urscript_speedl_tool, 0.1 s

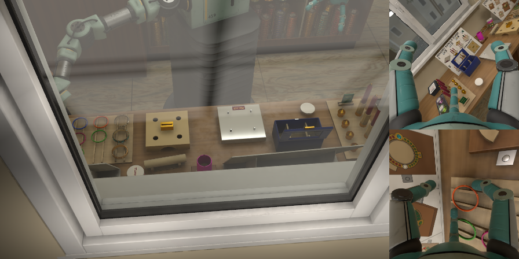R -559 1256 880, -26 84 -47, 41 54 74, 78, tips 0 -48 146, 40 23 147, -41 23 146. L 473 944 1294, -47 7 -88, -87 15 48, 142, tips 0 82 147, 71 -41 147, -71 -41 147. Base. Camera 1294, -2 78 62, 100 2 0

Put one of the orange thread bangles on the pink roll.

speedl(in_tool([-0.006, 0.003, 0.006, 0.00, 0.00, 0.00]), a=5) # right
rq_move(111) # right
set_thumb([0.000, 0.000, 0.000]) # right
set_index([0.000, 0.000, 0.000]) # right
set_middle([0.000, 0.000, 0.000]) # right
speedl(in_tool([0.000, 0.000, 0.000, 0.00, 0.00, 0.00]), a=5) # left
rq_move(0) # left
set_thumb([0.000, 0.000, 0.000]) # left
set_index([0.000, 0.000, 0.000]) # left
set_middle([0.000, 0.000, 0.000]) # left
set_base([0.000, 0.000, 0.00])
